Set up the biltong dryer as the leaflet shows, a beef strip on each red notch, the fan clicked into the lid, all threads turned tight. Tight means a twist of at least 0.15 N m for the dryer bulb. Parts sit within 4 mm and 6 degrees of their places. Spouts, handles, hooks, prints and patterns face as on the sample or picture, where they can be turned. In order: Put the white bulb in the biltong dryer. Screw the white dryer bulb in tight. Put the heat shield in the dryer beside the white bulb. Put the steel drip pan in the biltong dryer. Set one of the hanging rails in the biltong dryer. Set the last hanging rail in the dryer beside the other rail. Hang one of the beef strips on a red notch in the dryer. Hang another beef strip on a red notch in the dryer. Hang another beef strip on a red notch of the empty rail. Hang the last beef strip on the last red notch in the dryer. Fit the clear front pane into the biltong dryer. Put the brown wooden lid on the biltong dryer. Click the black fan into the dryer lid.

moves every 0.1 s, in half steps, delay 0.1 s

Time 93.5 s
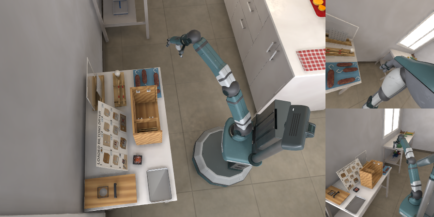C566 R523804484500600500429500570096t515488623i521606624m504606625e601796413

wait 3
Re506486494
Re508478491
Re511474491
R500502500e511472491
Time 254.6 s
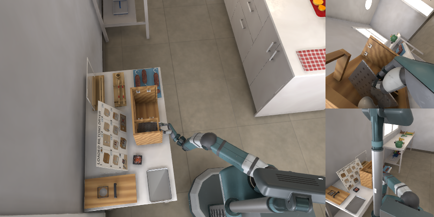C566 R497889383401483499499499600000t520538624i521554626m504552625e569817340

R500498493t498503499i500497499
R500496493t498502499
R501496496500500500500
hold
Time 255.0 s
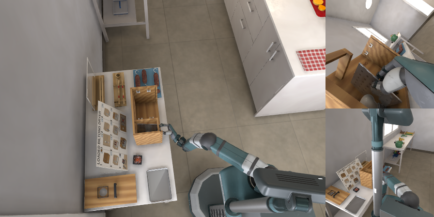C566 R497889382401483498498499600001t518537624i521554626m504552625e568816339

hold
R502498501499500497500
R500498500496500495500
R500498500494500494500
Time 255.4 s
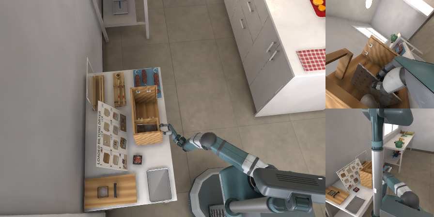C566 R497888382401485498498500600001t518537624i521554626m504552625e568814340

R501500498493500493500t499503500
R500498500493500493500
R497498498496500492500
R498498496496500492500
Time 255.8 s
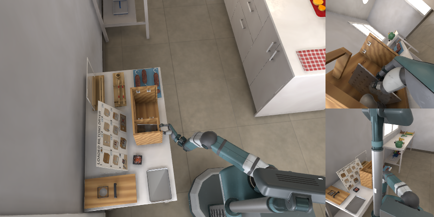C566 R497888382400490499498505600001t518537625i521553626m504552625e567810340

R499498497494500494500
R500498500493500493500
R498496499494500494500
R498498499496500495500
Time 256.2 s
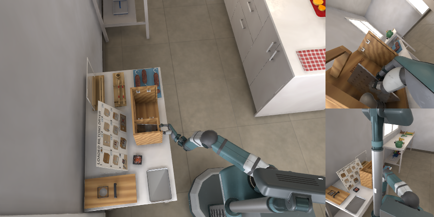C566 R497888382400495499498509600001t517537625i521553626m504553625e567807340

hold
hold
hold
Rt504513495i499495498m500495498
Rt506526489i498487495m500491496
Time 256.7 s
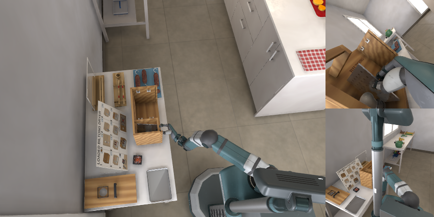C566 R496888381400496499498510599000t518538625i521553625m504553625e567805340

Rt508536479i498479489m501487493
Rt508536478i498477488m501486492
Rt508536479i499476488m500485492
R501498498m498485491
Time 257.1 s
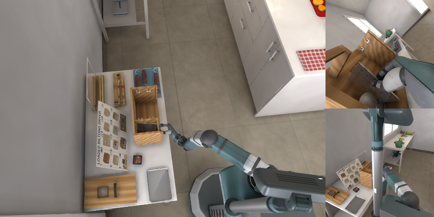C566 R496888382400496499499510599000t520540624i521553625m506552625e567805340

Rm501486493
Rt508536478m501487493
hold
R501490498
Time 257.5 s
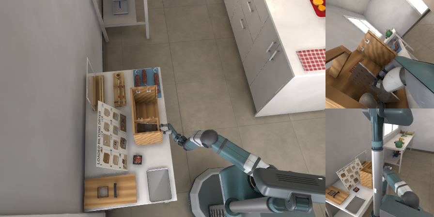C566 R497888382400496499499510600000t521540624i521553626m506552625e567805340

R501480498t508536478i498477488m499485491
R501476498
R501476498
R500478500t508537477m500488493
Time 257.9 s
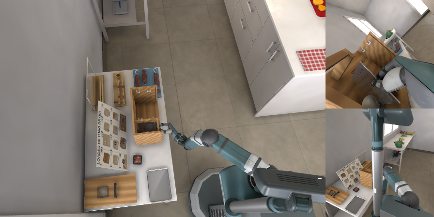C566 R497884382400497499499510600000t522540624i521553626m505550624e567802340

R500482500m500489494
R499488497t508537477m501491495
Rm502494497
hold
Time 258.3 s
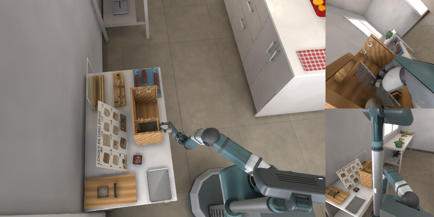C566 R497881383400497500499510600000t524540623i521553626m504549624e567798341

Rm501491496
R499500497500500500500t506534480i498478489m500492496
R498504499503500499500t504527486i498483492m500494497
R497508501505500496500t501519492i499488495m499496498
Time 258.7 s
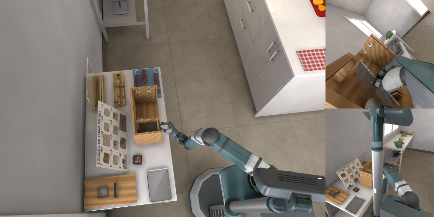C566 R497882383400497500499508600000t525540623i521553626m504549624e567798341

R496508499505500496500t499515495i500491497m500499500
R497508501506500494500t497512496i499492497
R497508501506500494500t496510496i499493497m500500501
R498508503506500494500t496509497i499494498
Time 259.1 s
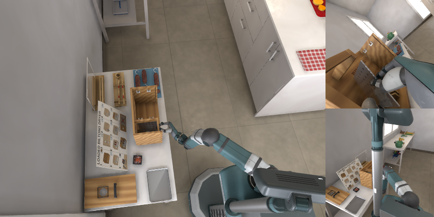C566 R497884383400501500500504600000t523539624i521553626m504550625e568800341

R499508504508500496500t496507497i500495498m501500500
R499508504507500497500t496507498
R501506503504500498500t496506498
Rt496505499i499496499m500499499
